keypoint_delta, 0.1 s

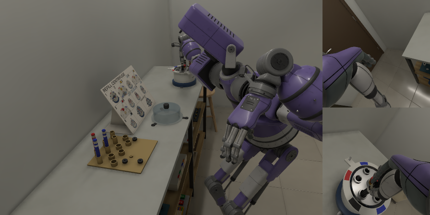R 122 537 1809, 2 100 4, 1 -4 100, 9, tips 15 35 124, 23 60 125, 7 59 125, -10 43 55. L 175 391 525, 0 100 0, 75 0 66, 96, tips 15 12 123, 21 -106 124, 4 -106 125, -13 -107 122. Base. Camera 731, -3 45 89, 100 7 0

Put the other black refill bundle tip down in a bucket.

R500521501498500509498500490t501516495i498491497m499493497r500500500 L500500500
